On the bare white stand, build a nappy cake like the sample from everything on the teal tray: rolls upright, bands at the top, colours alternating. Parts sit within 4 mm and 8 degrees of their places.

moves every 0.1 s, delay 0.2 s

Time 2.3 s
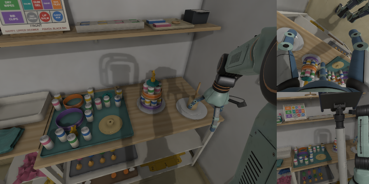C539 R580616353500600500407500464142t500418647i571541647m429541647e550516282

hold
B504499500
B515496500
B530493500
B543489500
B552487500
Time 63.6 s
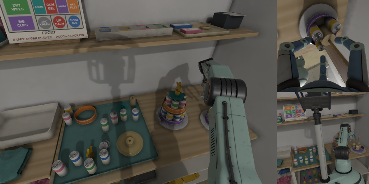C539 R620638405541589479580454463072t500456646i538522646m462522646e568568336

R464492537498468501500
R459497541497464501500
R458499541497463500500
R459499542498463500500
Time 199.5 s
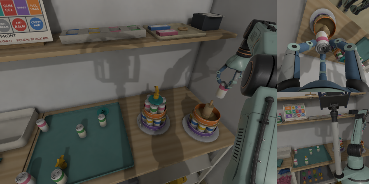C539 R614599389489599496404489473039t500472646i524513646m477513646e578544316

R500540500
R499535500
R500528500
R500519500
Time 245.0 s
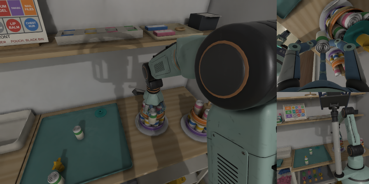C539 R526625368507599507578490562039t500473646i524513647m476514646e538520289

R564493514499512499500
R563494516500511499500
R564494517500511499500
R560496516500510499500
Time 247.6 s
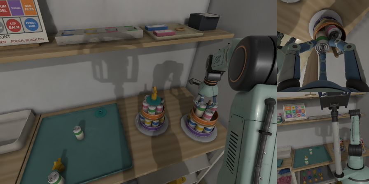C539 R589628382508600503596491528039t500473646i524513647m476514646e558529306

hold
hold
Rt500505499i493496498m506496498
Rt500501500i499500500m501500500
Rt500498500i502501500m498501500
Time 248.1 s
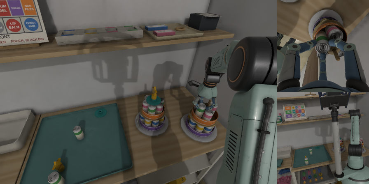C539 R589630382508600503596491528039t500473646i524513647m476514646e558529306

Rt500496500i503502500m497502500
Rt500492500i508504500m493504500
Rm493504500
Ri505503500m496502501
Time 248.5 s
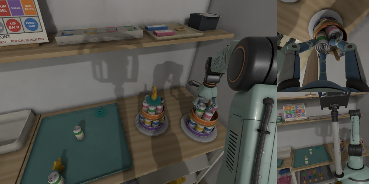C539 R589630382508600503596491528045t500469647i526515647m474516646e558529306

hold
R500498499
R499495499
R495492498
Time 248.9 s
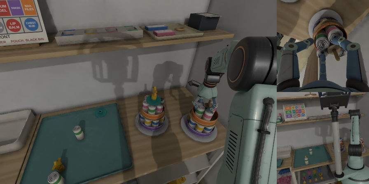C539 R589629382508600503596491528058t500463647i532518647m468519647e558529306

R488490496
R478491491
R467492486499500501500
R457496482
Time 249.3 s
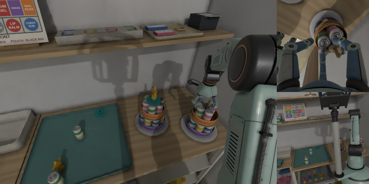C539 R586626380509600503596491528058t500463647i533519647m468519647e555526302

R448502478499500501500
R443506476498500502500
R441507475
R441508476
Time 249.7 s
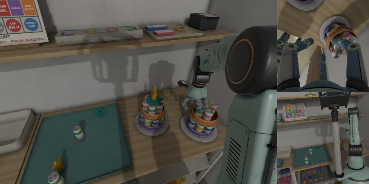C539 R566625372508600502596492528058t500463647i533519647m468519647e547521294

R440508475498500502500
R439508475
R440508475498501502500
R440509475
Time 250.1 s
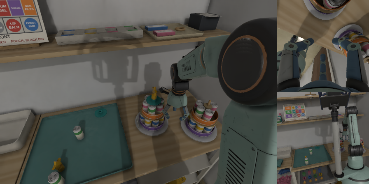C539 R540629361506600500596494528058t500463647i533519647m468518647e540519288

R440509475498500502500
R440508475
R440508475498500503500
R440508475
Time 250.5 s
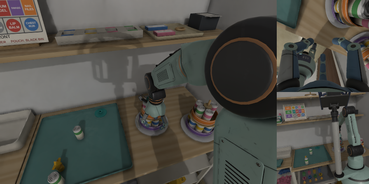C539 R514632350505600498596496528058t500463647i533519647m468518647e534519285

R440509476498500502500
R440509476498500502500
R440508476
R440508475499501502500
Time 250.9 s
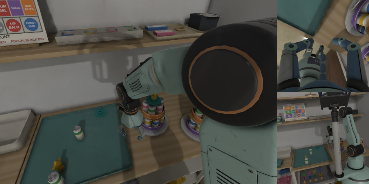C539 R488636339504600496596498528058t500463647i533519647m468518647e525521287

R440509475498501503500
R440509476
R439509476498500502500
R439508475498500502500
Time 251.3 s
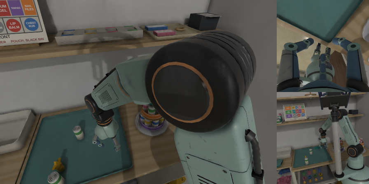C539 R462640328502600494596500527058t500463647i533519647m468518647e513526288

R440508475498500502500
R440509476
R440510476499500502500
R445510477499500503500
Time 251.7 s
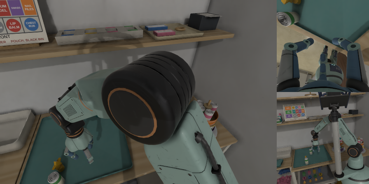C539 R436643317501600492596502527058t500463647i533519647m468518647e497534287

R452512480498501502500
R461513485
R471513489499500502500
R482511493
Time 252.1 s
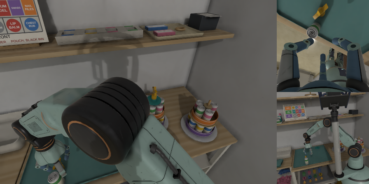C539 R414648308499600490596503527058t500463647i533519647m468518647e484545286

R492508497
R498505500
hold
R500501500
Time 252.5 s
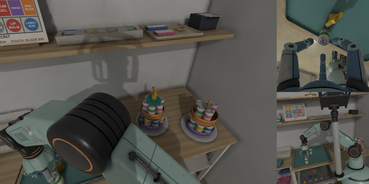C539 R407652305498599490596505527058t500463647i533519647m468518647e480549285

hold
R500500500
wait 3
R501504500
R501509500
R501515500
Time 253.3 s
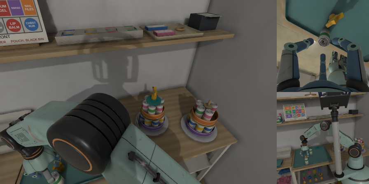C539 R407652306497599490596505527058t500463647i533519647m468518647e480549286

R501518500
R500515500
R500510500
R500506500
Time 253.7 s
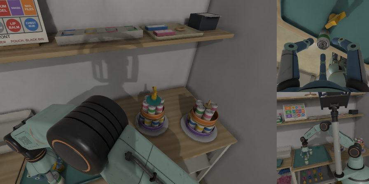C539 R408659305498599490596505527058t500463647i533519647m468518647e479552286

hold
hold
hold
hold
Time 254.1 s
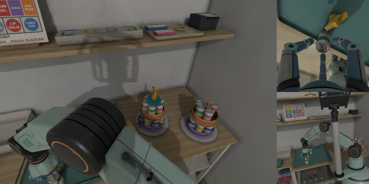C539 R408661306497599490596505527058t500463647i533519647m468518647e478552287

Rt500506500i495497500m505497500
R500500500500500499500
Rt500506500i495497500m505497500
Rt500506500i495497500m505497500
Rt500506500i495497500m505497500
Rt500506500i494497500m505497500
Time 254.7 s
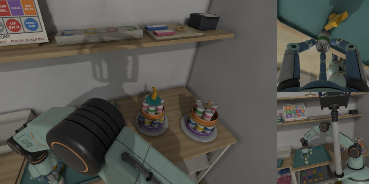C539 R408661305498599490596504527044t500471647i527515647m474515647e478553287

Rt500501499i498499499m502499499
R500500500t500505498i494497497m507496497
Rt500509496i489494495m512493495
Rt500511496i486492494m514491494
R500498500t500509497i489493496m512493495
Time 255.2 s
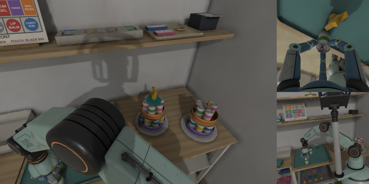C539 R408661305498599490596504527039t500473647i524514647m476514647e478553287

R501494500t500507498i491495497m510494496
R505489502
R512485506
R522482511
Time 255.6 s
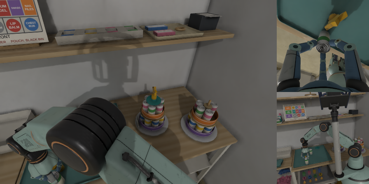C539 R408659306498599490596505527038t500473647i524514647m476514647e479551286

R532479516
R542479520
R551482525
R555484528
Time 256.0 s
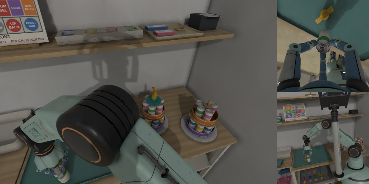C539 R419651311498599490596505527039t500473647i524514647m476514647e490541288

R557485528t500509497i489494496m511493496
R558485528t500510496i488493495m513492495
R559484529t500511496i487492495m513492494
R558484529
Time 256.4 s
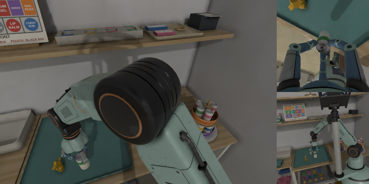C539 R443644323497599490596505527038t500474647i524514647m476514647e506530290

R559485529
R558485529i487493495
R558485528
R559484529
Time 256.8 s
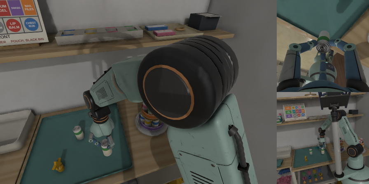C539 R469637335497599490596506527038t500474646i524513647m477514647e520524290

R558485529
R558485530500499499500
R559485530
R559484529
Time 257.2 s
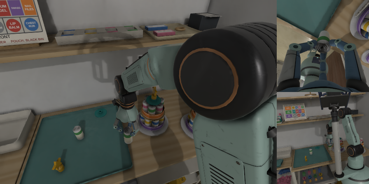C539 R494631347497599489596506527038t500474646i524514647m476514647e531521289

R559484529
R558485529
R558486530
R559485530
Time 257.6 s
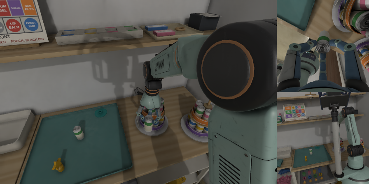C539 R519624359497599489596506528038t500474646i524514647m476514647e538521291

R559485529
R559485529
R558485529
R558485529
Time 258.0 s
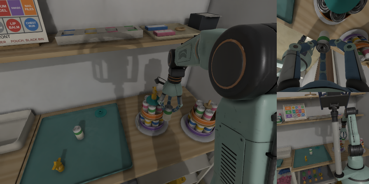C539 R545617371497599489596506528038t500474646i524514647m476514647e545524298

R558486528
R558486528
R558485529
R555487527
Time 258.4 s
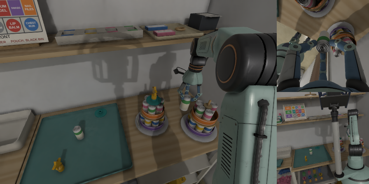C539 R570610383497599489596506528038t500474646i524514647m476514647e555531309

R552491525500499499500
R546497522
R536506518
R524516513
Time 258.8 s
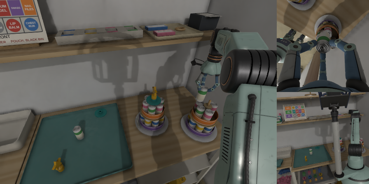C539 R594605394497599489596506528038t500474646i524514647m476514647e567545321

R513525507t500509497i490493496m511493496
R506529504t500507498i491494497m509494497
R502527502
R500521500t500508497
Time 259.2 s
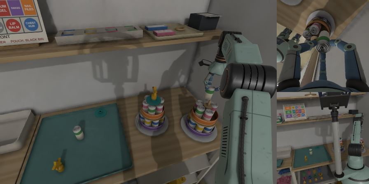C539 R603613399497599489596506528038t500474647i524513647m476514647e572553326

R499514500
R499507500
R500503500
hold
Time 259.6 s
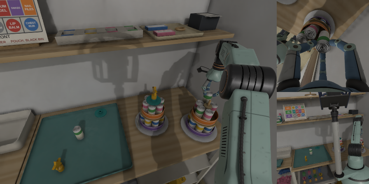C539 R604621399498599489596505528038t500474647i524513647m476514647e572553326

R500500500
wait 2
R499501498
R498501496501500500500
R497502494
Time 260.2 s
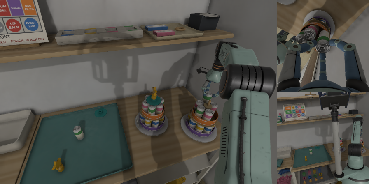C539 R604622399498599489596505528038t500474647i524513647m476514647e572552326

R497504493501500499500
R498507495
R499509497
R500510499
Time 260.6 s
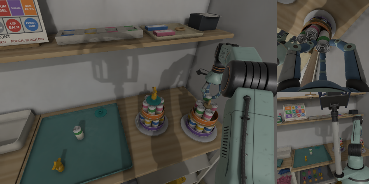C539 R603624397499600491596504529038t500474647i524513647m476514647e570548323

R500511500
R500511500
R500508501
hold
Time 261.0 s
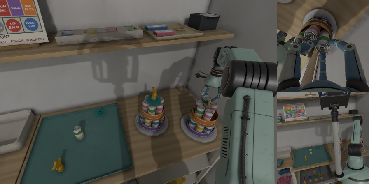C539 R602628396499600491596504529038t500474647i524513647m476514647e570549324

R500501500
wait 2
Rt500504499i495497499m505497499
Rt500501500i499500500m501500500
Rt500498500i502501500m498501500
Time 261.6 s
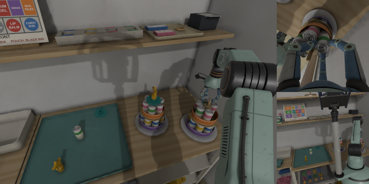C539 R602629396499600491596504529039t500474647i524513647m476514647e570549324

Rt500496500i504502500m496502500
Rt500490499i508504499m492504499
hold
Rt500495500i504503500m496502500
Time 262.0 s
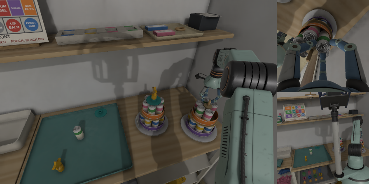C539 R602629396499600491596504529045t500470647i527515647m473516647e570549324

Ri501501500m499501500
R500498500
R500494500
R499487499
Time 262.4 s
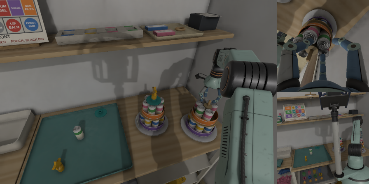C539 R602629396499600491596504529058t500463647i532518647m468519647e570549324

R497480498
R491476496501498500500
R483475492501495500500
R472478487500493500500
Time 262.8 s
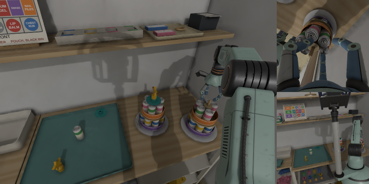C539 R601623396499600491596504529058t500463647i532518647m468519647e569546322

R461482482500490499500
R451487478501488499500
R445492474501487499500
R441495472501486500500
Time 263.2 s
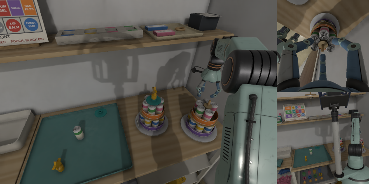C539 R588614390501600492591502541058t500463647i532518647m468519647e559534312

R441496473501485500500
R440498475501485500500
R440501478501486500500
R440504482501486500500
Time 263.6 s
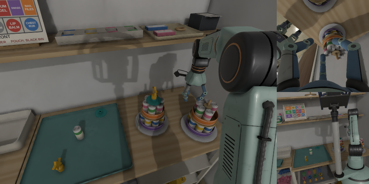C539 R562612378504600495580500560058t500463647i532518647m468519647e547523298

R439508486501485500500
R438511488501484501500
R437513490501485501500
R437514491502485501500
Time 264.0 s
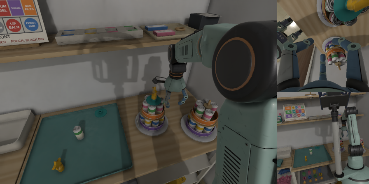C539 R536615371506600498565498576058t500463647i532518647m468519647e539520291

R437515492502485501500
R438515492502484501500
R437515492501484501500
R438515493501486501500
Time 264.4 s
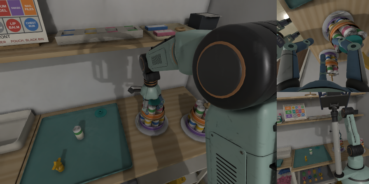C539 R509621367505600502546495589058t500463647i532518647m468519647e531522292

R437516494502486501500
R438516496502487502500
R437516498501488502500
R437517501501489501500
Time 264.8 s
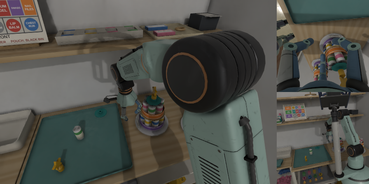C539 R481627364504600506525493597058t500463647i532518647m468519647e520527296

R437517503501489501500
R438517503501490502500
R439517503501491502500
R438518504501491501500
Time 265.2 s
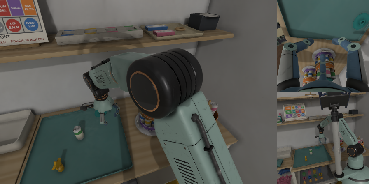C539 R454634364503600507509493599058t500463647i532518647m468519647e505539302

R438518504501491501500
R442519504502491502500
R451519503502492502500
R461519503501494501500
